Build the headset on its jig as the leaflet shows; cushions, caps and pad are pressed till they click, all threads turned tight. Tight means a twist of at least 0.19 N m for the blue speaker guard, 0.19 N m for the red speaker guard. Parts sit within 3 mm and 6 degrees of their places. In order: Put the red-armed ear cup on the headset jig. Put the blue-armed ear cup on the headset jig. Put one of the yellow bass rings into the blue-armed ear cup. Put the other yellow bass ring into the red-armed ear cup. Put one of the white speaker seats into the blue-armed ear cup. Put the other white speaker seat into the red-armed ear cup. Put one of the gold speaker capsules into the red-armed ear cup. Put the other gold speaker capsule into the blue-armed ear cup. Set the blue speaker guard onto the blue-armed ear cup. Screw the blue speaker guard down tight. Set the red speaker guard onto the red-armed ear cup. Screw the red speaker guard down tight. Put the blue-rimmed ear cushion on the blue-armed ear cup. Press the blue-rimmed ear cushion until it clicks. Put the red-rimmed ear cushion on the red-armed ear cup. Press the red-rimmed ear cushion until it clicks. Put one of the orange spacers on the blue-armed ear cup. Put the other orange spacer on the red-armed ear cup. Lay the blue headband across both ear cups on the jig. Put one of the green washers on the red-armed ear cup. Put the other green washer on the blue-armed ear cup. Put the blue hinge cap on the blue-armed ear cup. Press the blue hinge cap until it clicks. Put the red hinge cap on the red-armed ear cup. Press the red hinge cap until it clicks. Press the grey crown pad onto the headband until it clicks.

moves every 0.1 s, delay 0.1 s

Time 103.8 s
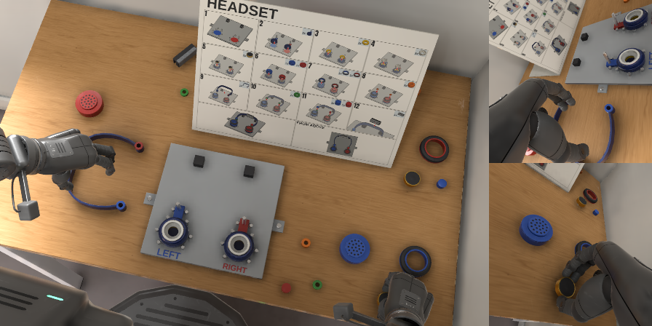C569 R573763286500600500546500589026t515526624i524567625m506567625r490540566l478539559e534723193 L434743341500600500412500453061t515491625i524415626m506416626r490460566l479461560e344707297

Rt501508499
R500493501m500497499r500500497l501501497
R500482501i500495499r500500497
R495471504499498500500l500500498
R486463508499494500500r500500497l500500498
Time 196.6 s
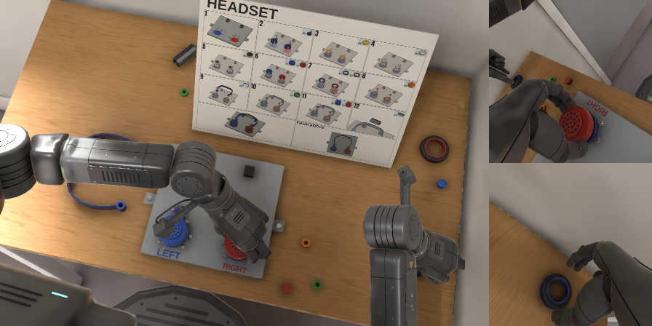C569 R589758305500600500598500478068t514505624i523588626m507589625r490540566l479539560e559728234 L504757312501600500441500581050t516487624i524421625m506421625r491460560l479461555e415704335

L499499499499549500500r500499497l500499498
L499498499499532500500
hold
L499499500500503500500t498485498r499499499l500499498
hold
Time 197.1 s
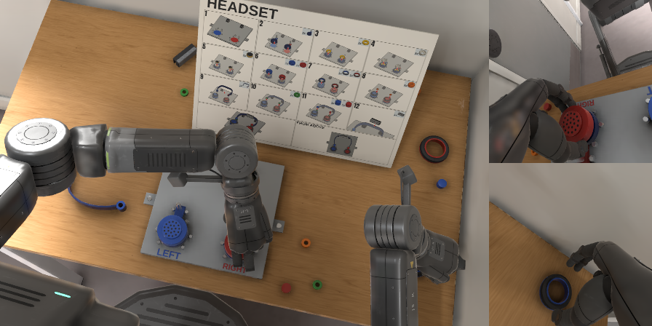C569 R589758305500600500598500478068t514505624i523588626m507589625r490540566l479539560e559728234 L504757312501600499483501599050t516487624i524422625m506421625r491460558l479460553e427701334

hold
Li500507499r500499499
hold
hold
L499499499r500498499l500499500
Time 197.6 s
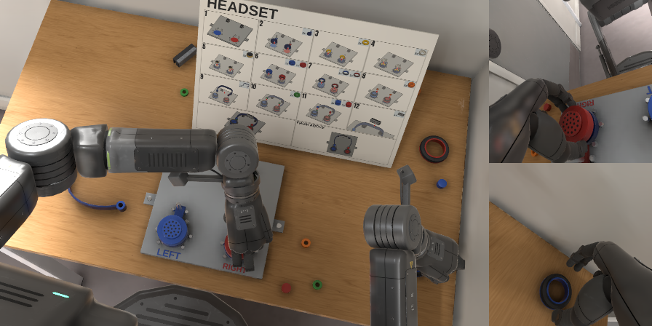C569 R589758305500600500598500478068t514505624i523588626m507589625r490540566l479539560e559728234 L504757312501600499484501599050t515487624i524422625m506421625r490458556l478459551e427701334

hold
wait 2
L499499499500499500500t500492500i500503500m500504500
L499499499500495500500t501500500i500500501m500501500
L499500499500478500500t500501500i500499500m500499500
L499500500500461500500t500501500i500498500m500498500
